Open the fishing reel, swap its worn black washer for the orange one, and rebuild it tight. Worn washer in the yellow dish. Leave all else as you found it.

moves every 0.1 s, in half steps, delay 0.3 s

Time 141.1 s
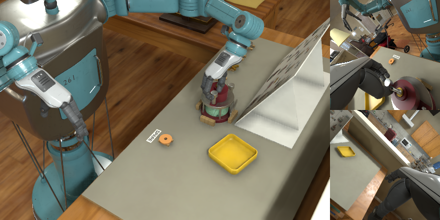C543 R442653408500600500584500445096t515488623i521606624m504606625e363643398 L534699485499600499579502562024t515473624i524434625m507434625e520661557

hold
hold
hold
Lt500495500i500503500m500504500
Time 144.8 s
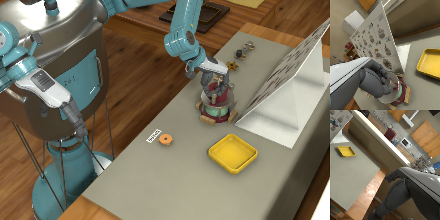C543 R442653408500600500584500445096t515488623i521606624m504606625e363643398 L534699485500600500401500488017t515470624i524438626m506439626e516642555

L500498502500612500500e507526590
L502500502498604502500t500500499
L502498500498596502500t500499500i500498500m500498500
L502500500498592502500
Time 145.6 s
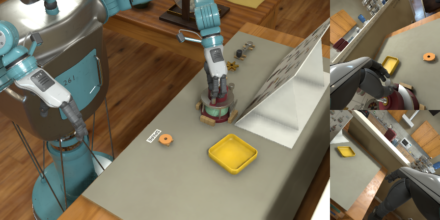C543 R442653408500600500584500445096t515488623i521606624m504606625e363643398 L534698485500600500483500598024t515472624i524434626m506433626e519652580

L500506500500612500500
L502504500500610500500t500501500
L500502500500574500500
L498502500500530500500
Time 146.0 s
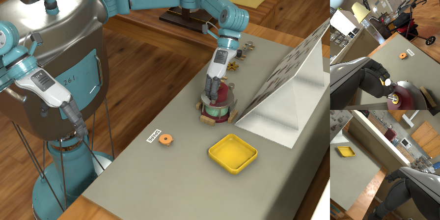C543 R441653408500600500584500445096t515488623i521606624m504606625e363643398 L534699485500600500555500584023t515472625i524434626m506433626e521662567

hold
L500500500502500498500
hold
hold
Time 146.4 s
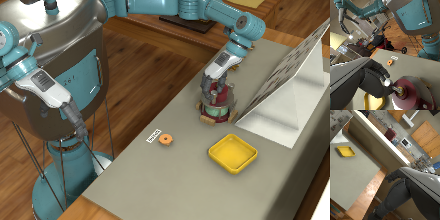C543 R442653408500600500584500445096t515488623i521606624m504606625e363643398 L534699485499600499579502561024t515473625i524434626m506433626e520663556

hold
Lt500497500i500503500m501503500
Lt500494500i500506500m501506500
L500500500500498500500
Li500506500m500506500
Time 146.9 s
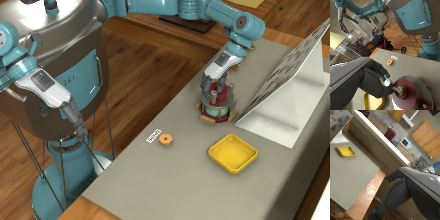C543 R442653408500600500584500445096t515488623i521606624m504606625e363643398 L534699485500600500579500561024t515473625i524434626m506433626e520662556

L500500500500494500500t501495498i499503499m500503498
L500500500500484500500t501488496i499506498m499506497
L500500500500446500500t502480493i498508496m499508495e508496560
L500500502500410500500t503478493i498509497m499509496
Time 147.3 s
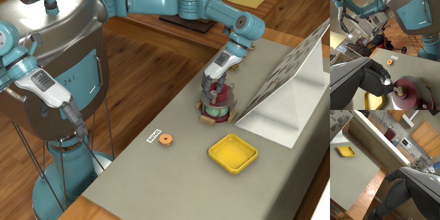C543 R442653408500600500584500445096t515488623i521606624m504606625e363643398 L534699485500600500578500562016t515470625i524439626m507438627e520662557

L500500502498396500500i498509497
L500498500498396500500e496478578
L498498500500400500500t503481493
L498498500500402500500i498510496
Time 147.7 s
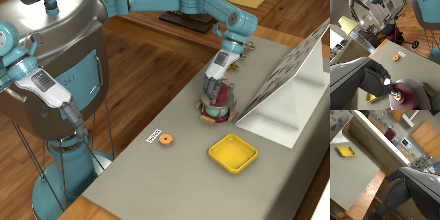C543 R442653408500600500584500445096t515488623i521606624m504606625e363643398 L534699485500600501542499591013t514467624i524439625m506439625e521661572

L498500500498404502500
L498500500498404502500e499486490
L498498498500400500500
L500498498500394500500
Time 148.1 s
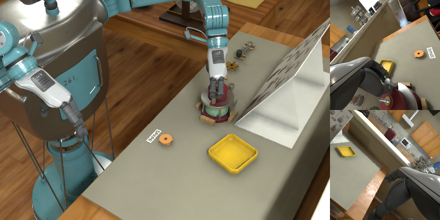C543 R442653408500600500584500445096t515488623i521606624m504606625e363643398 L534699485500600501472499596013t514467624i524439625m506439625e519655580

L500498498500388500500
L500500498500386500500e492472404
L500498498502384500500
L500498500502384500500e476470392
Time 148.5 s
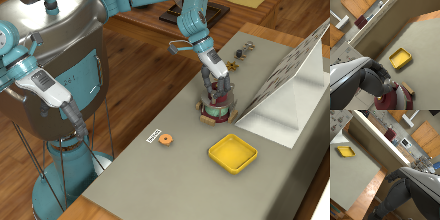C543 R442653408500600500584500445096t515488623i521606624m504606625e363643398 L534699485500600500414500552013t514467624i524439625m506439625e520652569

L498500500502396500500e468458407
L498498500502436498500
hold
L500498502500496500500
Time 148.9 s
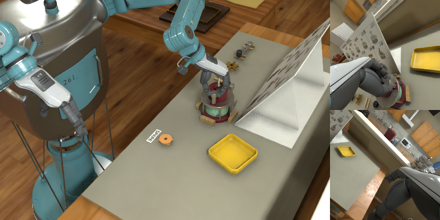C543 R442653408500600500584500445096t515488623i521606624m504606625e363643398 L534699485500600499404500472013t514467624i524439625m506439625e515645549

hold
hold
L500498500500502500500t502487496i498507498m500507498e496488498
L500498500500512500500t501496499i500502499m500502499e496478503
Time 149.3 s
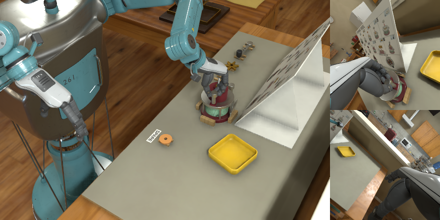C543 R442653408500600500584500445096t515488623i521606624m504606625e363643398 L534699485501600500411500455013t514467624i524439625m506439625e514644546

L500498500500550500500t500501500i500499500m500499500e503474539
L500496500500590502500t500501500i500499500m500499500
L500496502500610502500t500501500i500498500m500498500
L500498502500614500500t500502500i500498500m500498500
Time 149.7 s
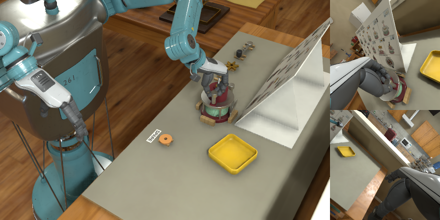C543 R442654408500600500584500445096t515488623i521606624m504606625e363643398 L534699485501600500408501462015t515468624i524438625m506438625e514641549

L500498500500614500500t500503500i500497500m500497500
L500496500498612500500i500498500
L500498502498604502500
L502500502498596502500e502528547
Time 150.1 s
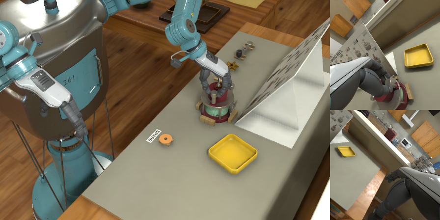C543 R442653408500600500584500445096t515488623i521606624m504606625e363643398 L534698485500600501408500539019t514470624i524436625m506436625e518644570

L502500500500592502500
L502502498500592502500i499499500
L502502498500592500500t501500500e511554477
L502504500500598500500
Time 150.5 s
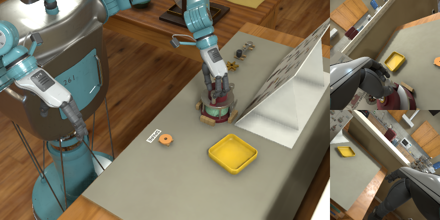C543 R442653408500600500584500445096t515488623i521606624m504606625e363643397 L534698485500600500459500591023t514472624i524434625m506434626e519650580

L502506500500606500500
L502506498500612500500
L502504498500610500500
L498502500500574500500
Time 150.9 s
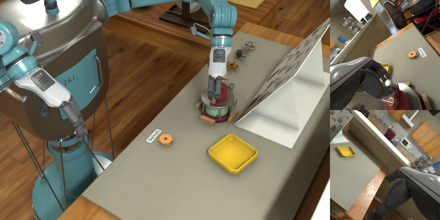C543 R442653408500600500584500445096t515488623i521606624m504606625e363643398 L534698485500600500527500596024t515472624i523434625m506434626e521660572

L498500500500530500500
L500500502
hold
hold
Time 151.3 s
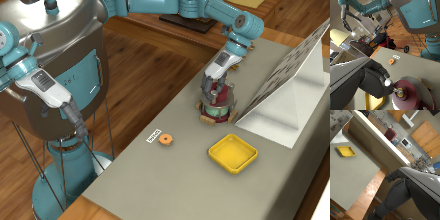C543 R442653408500600500584500445096t515488623i521606624m504606625e363643398 L534699485499600499578501562024t515472624i523433625m506434626e520662556

hold
hold
Lt500498500i500501500m501503500
L502500500t500495500i500504500m501505500
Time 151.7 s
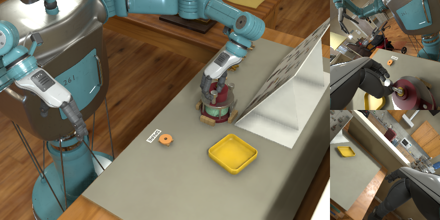C543 R442653408500600500584500445096t515488623i521606624m504606625e363643398 L534699485500600500579501562024t515472624i523433625m506434626e520662556

Lm500506500
L500500500500498500500t500495500i500504500m500506500
L500500500500494500500t499501500i500504500m500501499
L500500500500484500500i500505500
L500502500502446500500t500497499i501500500m500503499e506496559
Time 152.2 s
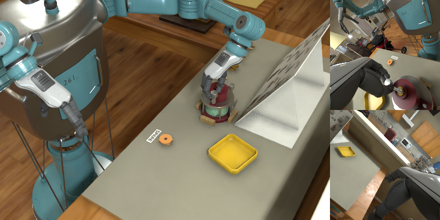C543 R442653408500600500584500445096t515488623i521606624m504606625e363643398 L534699485500600500579501562017t516470625i523437625m507438626e520662556

L502502502500410500500t501488497i500502499m499507498
L500500502498394500500t502482495i499505498m499509497
L500498502498394500500t503478493i498509497m499512495e496474580
L498498500498400500500t503480493
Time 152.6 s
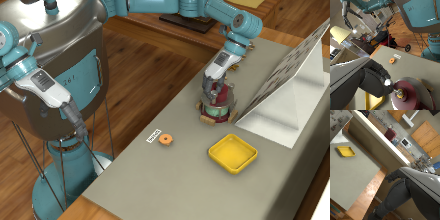C543 R442653408500600500584500445096t515488623i521606624m504606625e363643398 L534699485500600501559499581017t515470625i524439626m507439626e521661567

L498498500498404500500
L498498500498404502500i498509497
L498498500500404502500e499484490
L498498498500400500500
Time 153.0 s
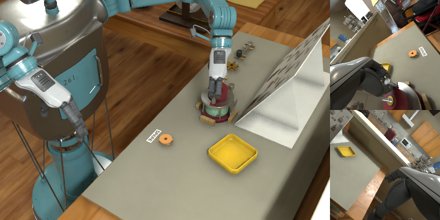C543 R442653408500600500584500445096t515488623i521606624m504606625e363643398 L534699485501600501489499599013t515467624i524439625m506439626e519655580

L498498498500394500500
L498498498500388498500
L498498498500386498500e492472404
L500498498500386500500e485474397
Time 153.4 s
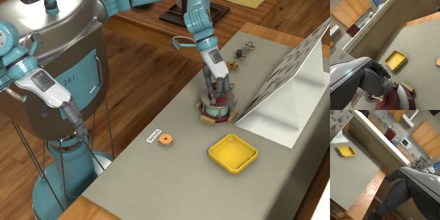C543 R442653408500600500584500445096t515488623i521606624m504606625e363643398 L534699485499600500426500567013t515467624i524439625m506439626e520652574

L500498498502386500500e477478394
L498498498502396500500e468466403
L498498498502436498500
hold
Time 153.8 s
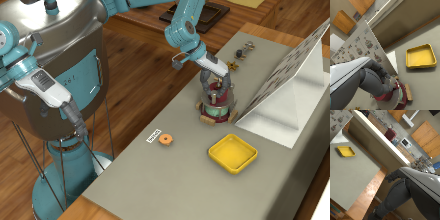C543 R442653408500600500584500445096t515488623i521606624m504606625e363643398 L534699485500600499400499492013t515468624i524439625m506440626e517647554

L500498500500496500500
hold
hold
hold
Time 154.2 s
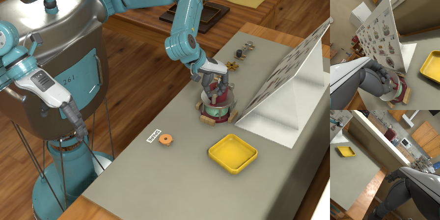C543 R442653408500600500584500445096t515488623i521606624m504606625e363643398 L534699485500600500411500455013t515467624i524439625m506440626e514644546

hold
L500496500
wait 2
L500496500500502500500t503486496i499507498m500509496e496486499
L500496500500510500500t501496499i500502499m500503499e495476507
L500494500500548500500t500501500i500499500m500499500e503476541
L500494500500590500500t499501500i500499500m500498500
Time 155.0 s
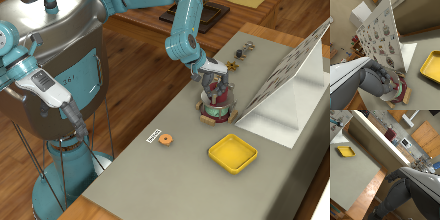C543 R442653408500600500584500445096t515488623i521606624m504606625e363643398 L534699485500600500411500455013t515467624i524439625m506440626e514643546

L498494502500610500500t499501500i500498500m500498500
L498496502500614502500t500502500i500497500m500498500
L500498502500614502500t500504500i499496500m500496500
L500498500500614500500t500503500
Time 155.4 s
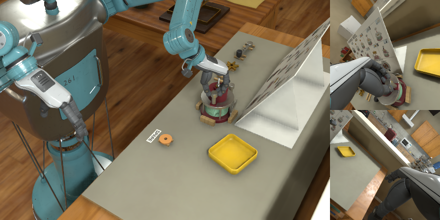C543 R442653408500600500584500445096t515488623i521606624m504606625e363643398 L534698485500600500400500498017t515470625i524437625m506437626e516641560

L500500502500608500500i500499500e504530565
L502502502498600502500
L502502500498594502500m500500499
L502504500500592502500
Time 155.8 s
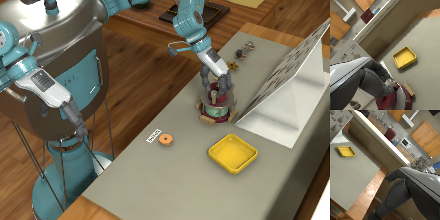C543 R442653408500600500584500445096t515488623i521606624m504606625e363643398 L534697485501600501431500572024t515473625i524433626m506434626e518647577

L502504498500594502500e511554475
L502504498500600500500
L502506500500606500500
L500504500500612500500
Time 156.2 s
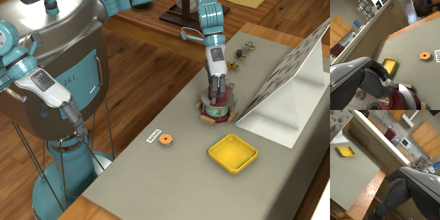C543 R442653408500600500584500445096t515488623i521606624m504606625e363643398 L534697485500600500493500600024t515473625i524433625m506434625e520656578

L500504500500606500500
L500502500500568500500
L500500500500526500500
L500500502502506498500
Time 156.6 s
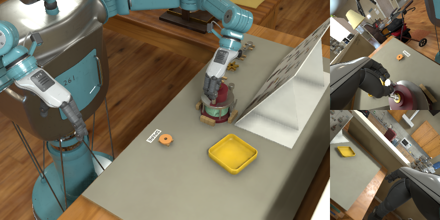C543 R442653408500600500584500445096t515488623i521606624m504606625e363643398 L534698485500600500565501576024t515472625i524433625m506433625e520662560

hold
hold
hold
hold
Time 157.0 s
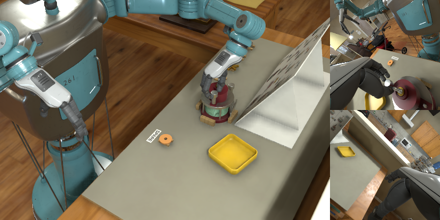C543 R442653408500600500584500445096t515488623i521606624m504606625e363643398 L534698485499600500579501561024t515473625i524433625m506433625e520662556

hold
hold
L500502498
hold
L502502500
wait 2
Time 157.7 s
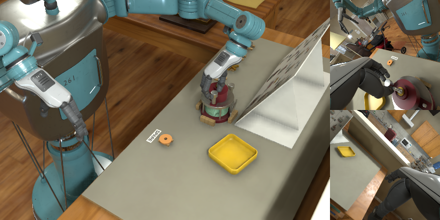C543 R442653408500600500584500445096t515488623i521606624m504606625e363643398 L534698485500600500579500561024t515473625i524433625m506433625e520662556

hold
Lt500494500i500505500m500505500
L500500498500498500500
Lt500494500i500506500m500505500
L500500500500498500500t500499500i500506500
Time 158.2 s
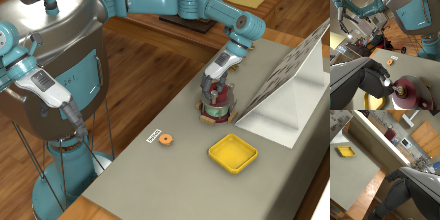C543 R442653408500600500584500445096t515488623i521606624m504606625e363643398 L534698485500600500579500561023t515472625i524434626m506434625e520662556

L500500500500494500500t500495498i499502499m500502499
L500500500500484500500t501487496i499505498m500505498
L502500500500448500500t502480494i498507497m500508497e506496561
L500500500500410500500t502485495i499506498m500506497
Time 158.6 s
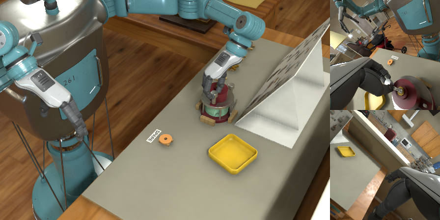C543 R442653408500600500584500445096t515488623i521606624m504606625e363643398 L534698485500600500577500563016t515470625i525439626m506438626e520662556

L500500500498394500500t501485495i498507497m500507497
L500500500498396500500t502482494i498509497m499508496
L498498500498400500500t502481493i498510497m499509496e493466558
L498498500498402500500
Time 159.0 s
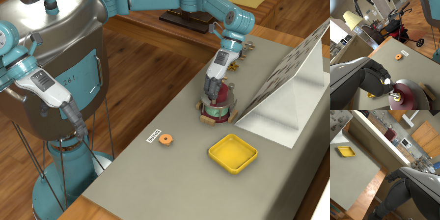C543 R442653408500600500584500445096t515488623i521606624m504606625e363643398 L535699485500600501533499594014t515467624i524439625m507438625e521660572

L500500500498404502500
L500500498498404502500e499486490
L500500498500400500500
L500500498500394500500
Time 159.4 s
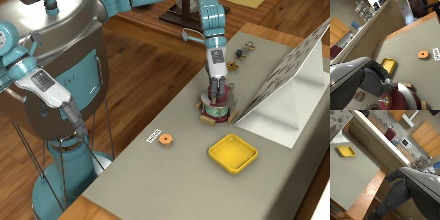C543 R442653408500600500584500445096t515488623i521606624m504606625e363643398 L534699485500600500463500593013t515467624i524439625m506439625e519654580

L500500498500388500500
L500500498500386500500e492474406
L502500498500386500500e483470395
L502500498502386500500e477478396
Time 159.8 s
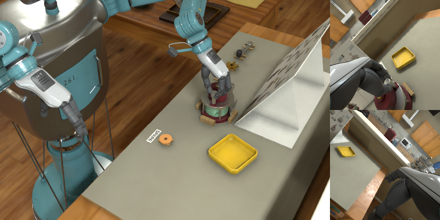C543 R442653408500600500584500445096t515488623i521606624m504606625e363643398 L534699485500600500409500542013t515467624i524439625m506439625e520651569

L500500500502396500500e470472405
L500498500502434500500
hold
L500498502500496500500
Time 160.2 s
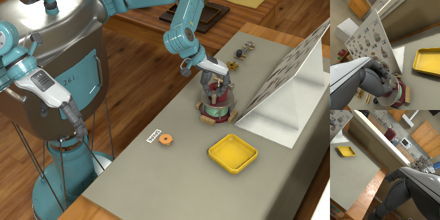C543 R442653408500600500584500445096t515488623i521606624m504606625e363643398 L534699484500600500406500465013t514467624i524440625m506439625e515645549

hold
hold
L500500500500502500500t503486496i498507498m500506498e496488498
L500498500500512500500t501496499i500502499m500502499e495478505
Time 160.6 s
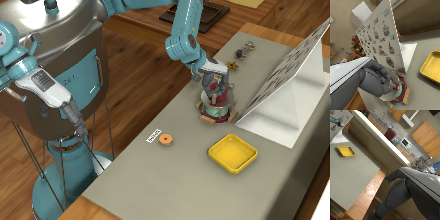C543 R442653408500600500584500445096t515488623i521606624m504606625e363643398 L534699484500600500411500455013t514467624i524440625m506439625e514644546

L500498500500550500500t500501500i500499500m500499500e507478541
L500498500500590502500t500501500i500499500m500499500
L500496502500610502500t500501500i500498500m500498500
L500496500500614500500t499502500i500498500m500498500
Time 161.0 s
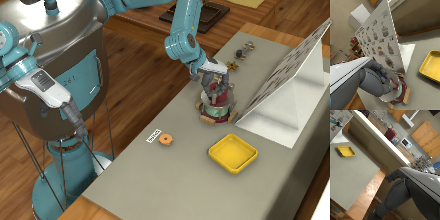C543 R442653408500600500584500445096t515488623i521606624m504606625e363643398 L534698484500600500405500469015t515469624i525439625m506438625e514641549

L500496500500614500500t499503500i500497500m500497500
L500498502500612500500e507526588
L502498502498606502500t500502500i500498500m500499500
L502498500498598502500
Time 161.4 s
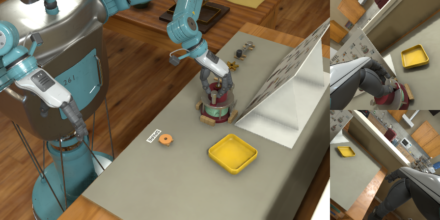C543 R442653408500600500584500445096t515488623i521606624m504606625e363643398 L534698484500600501412500548020t514471624i524436626m506435625e518644570

L502500500498592502500t501500500m501500500
L502502498500590502500
L502502498500592500500i499500500m500499500e511552477
L502504500500600500500
